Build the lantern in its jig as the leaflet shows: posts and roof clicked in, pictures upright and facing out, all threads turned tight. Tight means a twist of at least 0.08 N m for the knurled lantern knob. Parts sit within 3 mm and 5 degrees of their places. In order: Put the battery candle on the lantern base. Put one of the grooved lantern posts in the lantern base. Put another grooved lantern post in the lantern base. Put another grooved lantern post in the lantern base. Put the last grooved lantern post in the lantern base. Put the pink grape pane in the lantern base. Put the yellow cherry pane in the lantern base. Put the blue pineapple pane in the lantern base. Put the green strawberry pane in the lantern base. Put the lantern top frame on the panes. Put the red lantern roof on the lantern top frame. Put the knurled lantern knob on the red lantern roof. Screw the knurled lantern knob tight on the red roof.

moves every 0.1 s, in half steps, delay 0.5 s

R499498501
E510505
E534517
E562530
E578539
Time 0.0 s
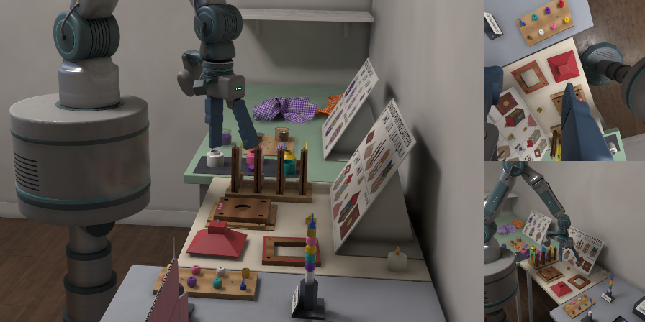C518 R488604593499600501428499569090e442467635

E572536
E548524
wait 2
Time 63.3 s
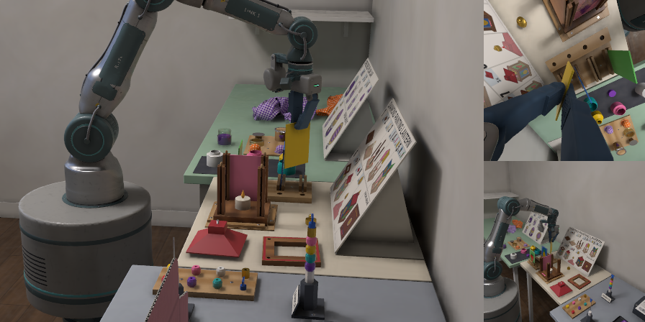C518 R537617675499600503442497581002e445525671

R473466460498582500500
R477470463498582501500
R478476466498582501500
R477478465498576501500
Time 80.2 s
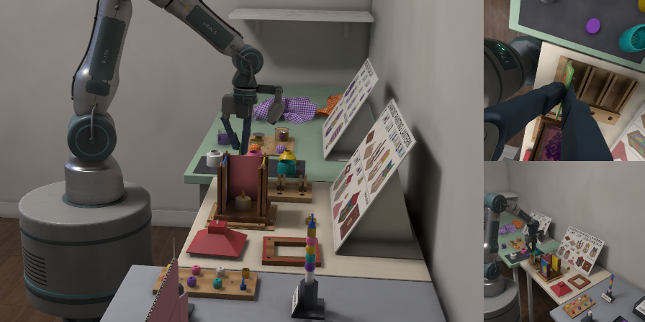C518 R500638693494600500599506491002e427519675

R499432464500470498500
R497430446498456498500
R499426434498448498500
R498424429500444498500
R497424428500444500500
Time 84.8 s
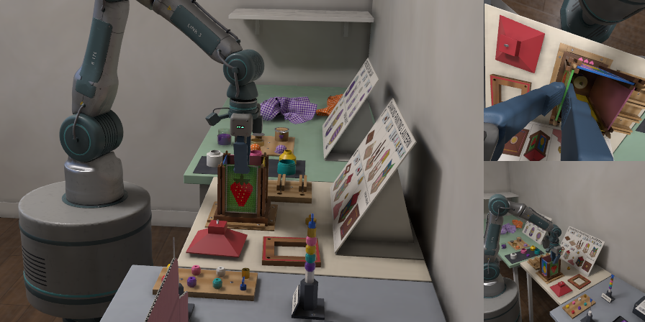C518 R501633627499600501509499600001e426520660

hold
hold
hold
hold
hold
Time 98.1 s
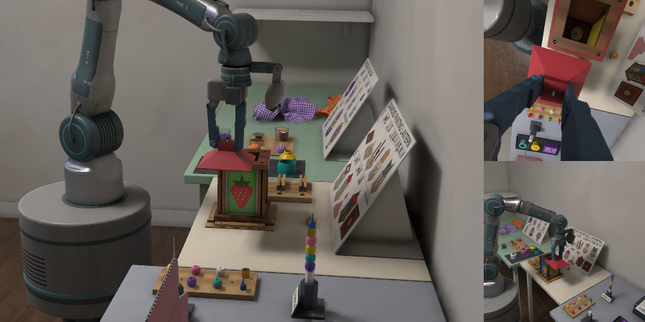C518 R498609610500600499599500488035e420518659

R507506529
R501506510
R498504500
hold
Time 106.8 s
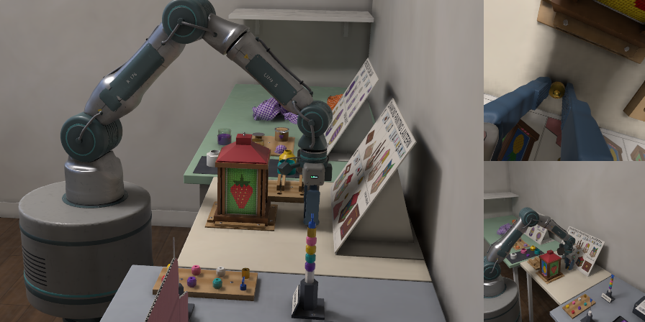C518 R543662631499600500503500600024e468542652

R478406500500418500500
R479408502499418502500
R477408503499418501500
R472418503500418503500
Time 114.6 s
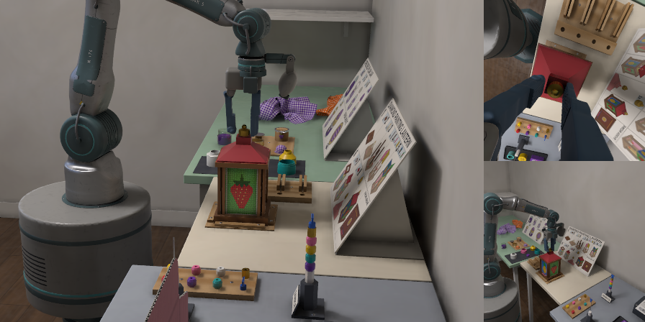C518 R506610639500600500600500506034e419518665

R484498503498382501500
R484498499498382500500
R482498495500382502500
R484498491499382502500
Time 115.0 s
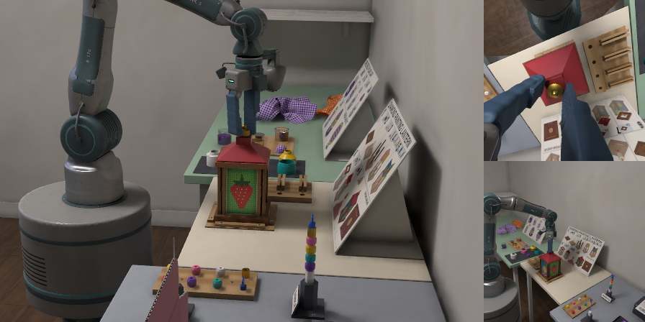C518 R505610642500600500559500581034e416517666

R485496490499382502500
R488496487499382502500
R492498486498382501500
R495498485498382501500
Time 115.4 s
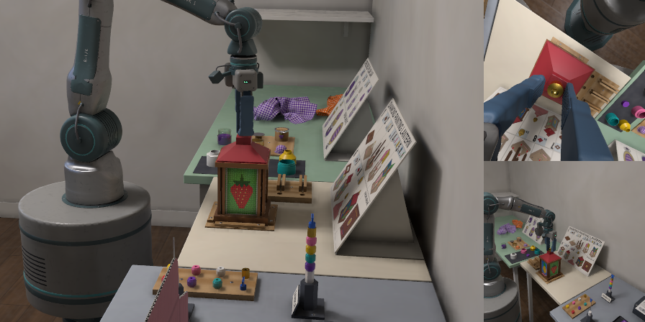C518 R502610642500600500485500599034e413517667

R499498484500384500500
R500498484500384500500
R505498487498382500500
R507498490498390499500
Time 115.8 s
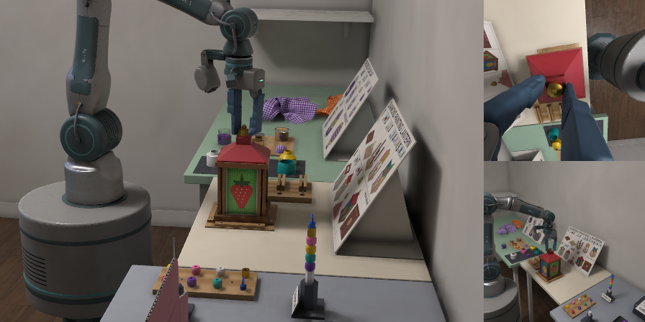C518 R499610640500600500408500540034e412517667

R505498497498432499500
R501500502500476500482
R499498503500496500500
R498498501
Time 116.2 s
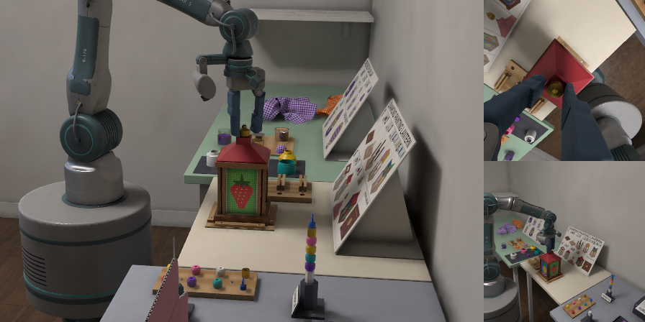C518 R499610637499600501411500455034e413517666

hold
hold
hold
R497498502500508500500
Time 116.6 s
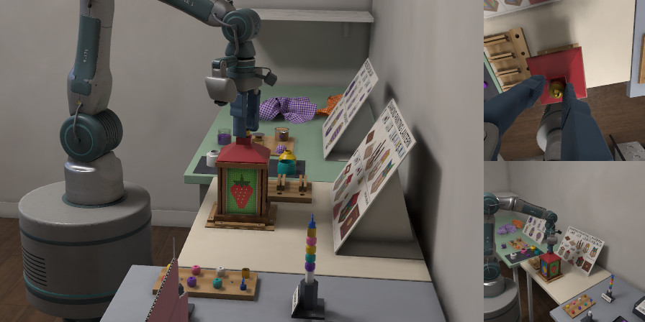C518 R501610636500600500446500416034e415517666

R493498504502550499500
R491498508501594497500
R491498511500614497500
R493498512501616498500
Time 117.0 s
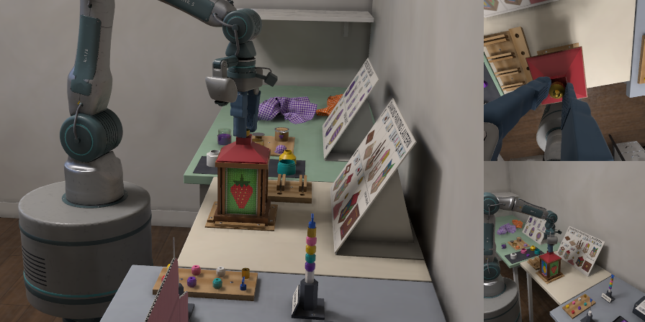C518 R501610636499600500446500416024e415517666

R494498513503618499500
R498498512502618498500
R500498512502618498500
R503498512501618498500
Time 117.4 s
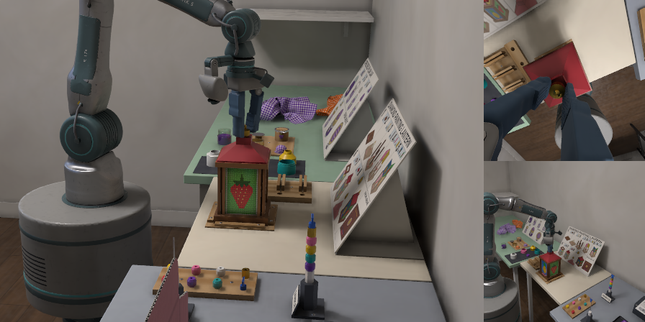C518 R500610637500600499420499441024e414517666

R507498510501618497500
R508498506502618499500
R509500504501618498500
R510498502501618498500
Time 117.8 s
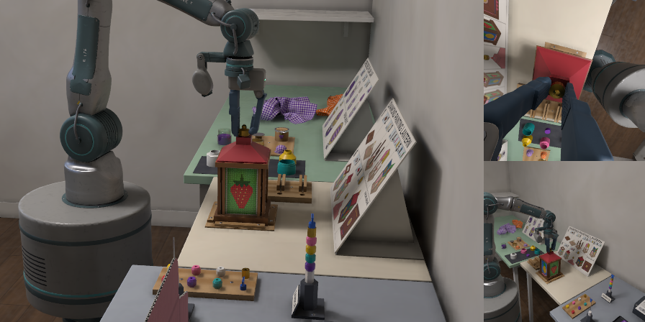C518 R499610639499600499403500525024e413517667

R508498500500618498500
R508498498500618498500
R507498494500618498500
R507498492499618498500
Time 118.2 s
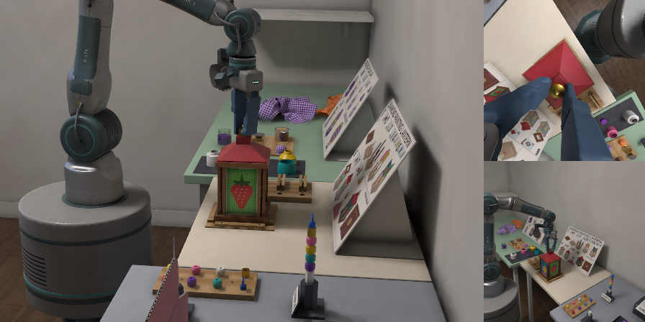C518 R501610641499600500458500591024e414517667

R505498491499618498500
R501498488501618498500
R499498488501618498500
R496498489500618498500
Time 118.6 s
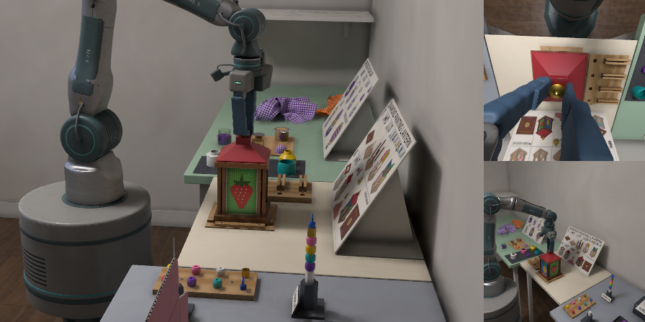C518 R504610641499600500544500590024e416517666

R494498490500618500500
R491498490500618500500
R489498492499618498500
R487498493499618498500
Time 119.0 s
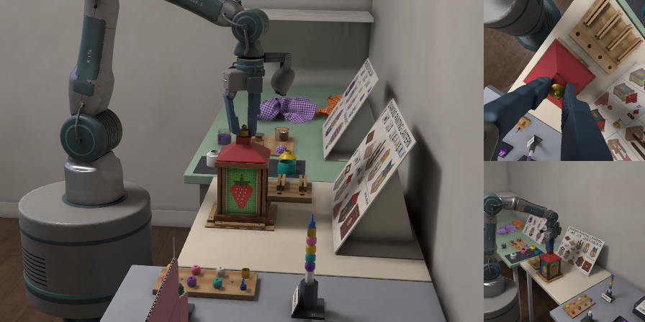C518 R505610639500600500597500522024e418518665

R485498496501618498500
R486498497501610498500
R490498500500568500500
R494498502500524500500
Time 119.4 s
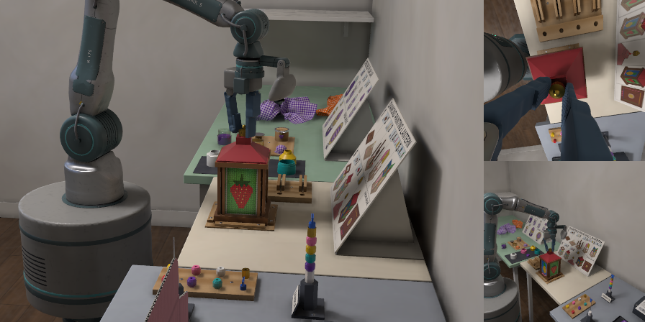C518 R505610636499600500579501438024e418518665

hold
hold
R498498500500500500510
hold
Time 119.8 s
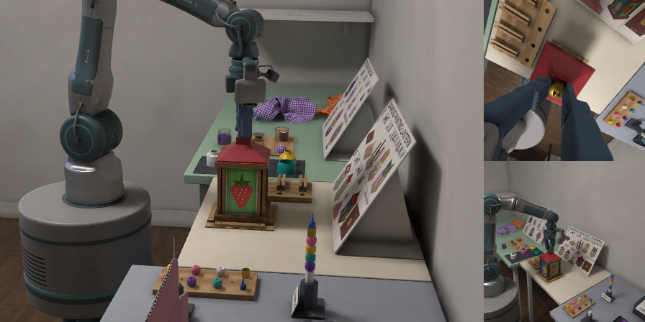C518 R502610635500600500504500400024e416517665

hold
hold
R498498500500490500500
R504496500500450500500
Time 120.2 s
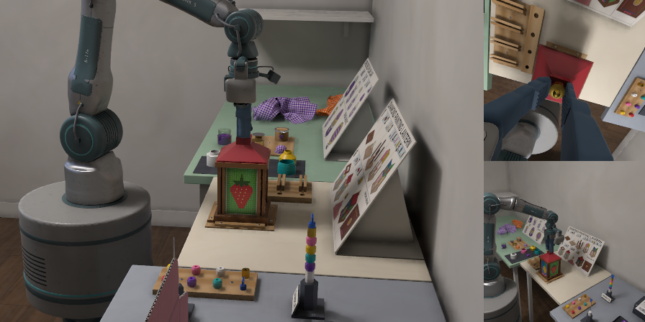C518 R502610635500600500493500400024e416517665

R510496500500406500500
R512496501500386500500
R511498505500382500500
R508498511500382500500
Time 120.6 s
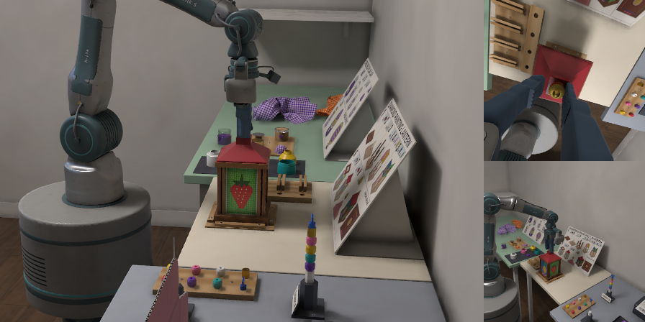C518 R502610635500600500494500400034e416517665

R505498512497382500500
R502496513497382500500
R500496515500382500500
R496498515500382500500
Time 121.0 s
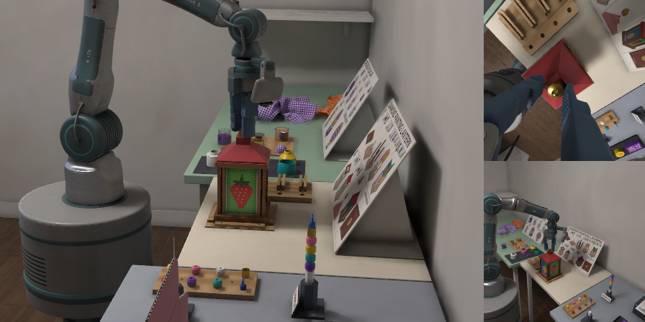C518 R505610635500600500559500419034e418518665

R493498514500384500500
R488496513500384500500
R487498511499382502500
R485498508499382502500
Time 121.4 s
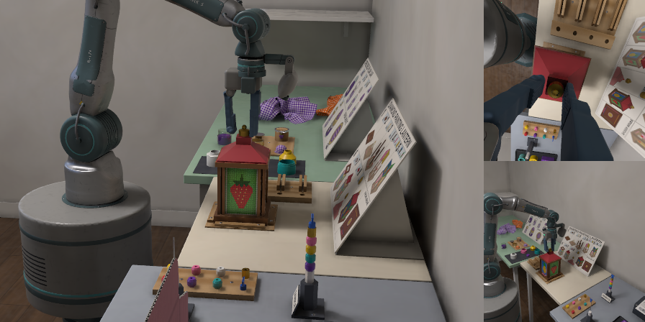C518 R506610638500600499600500495034e419518665

R482498506501382502500
R481496502501382502500
R482498499500382500500
R482498495498382500500
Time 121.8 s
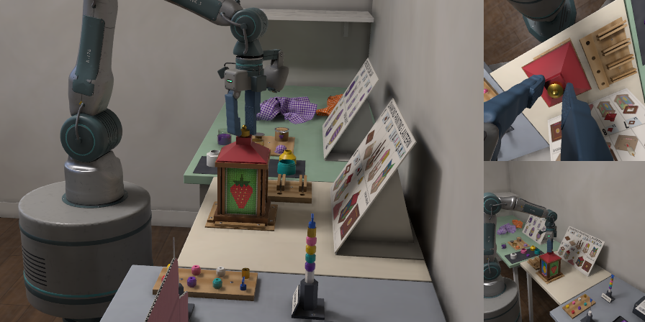C518 R505610641500600500567500574034e417517666

R484498492498382501500
R488498489499382502500
R489498488499382502500
R490496487500382500500
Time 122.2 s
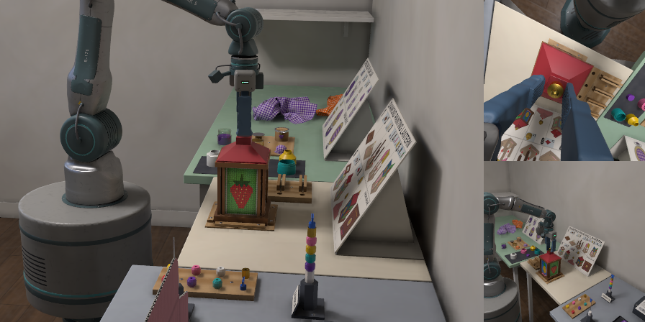C518 R502610642500600500485500599034e414517667

R493496485500382500500
R499498484498384500500
R502498484498384500500
R505498487498382500500
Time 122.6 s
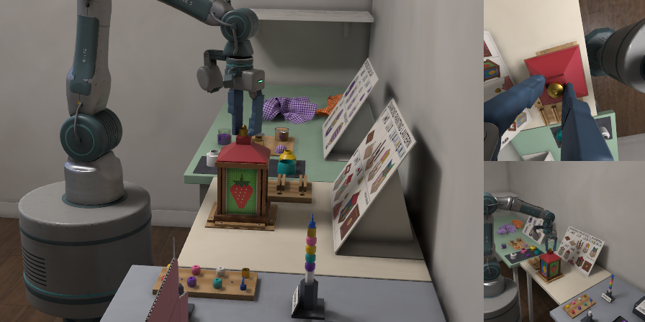C518 R499610640500600500414500550034e412517667

R505498489498390499500
R505498497497432500500
R503500503498476501481
R499500503500496500500
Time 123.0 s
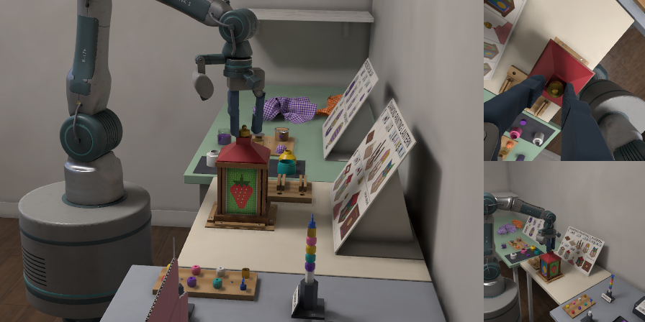C518 R499610638500600500403500476034e413517667

hold
hold
hold
hold
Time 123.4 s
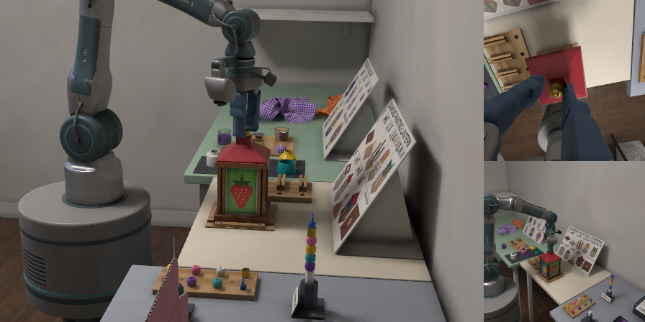C518 R501610636500600500446500416034e414517666

R497498502502508499500
R493498504502550499500
R491498508501594497500
R491498511501614499500
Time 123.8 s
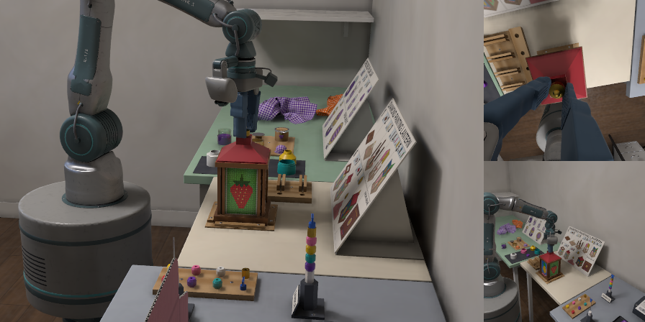C518 R501610636499600500446499416024e415517666

R493498512501618498500
R496498514501618498500
R498498512503618496500
R500498512502618498500
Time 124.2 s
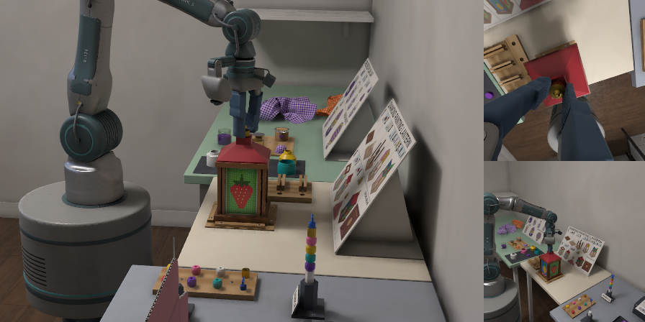C518 R500610636499600500427499432024e414517666

R505500511501618498500
R507500510501618497500
R508498506500618497500
R509498504501618498500
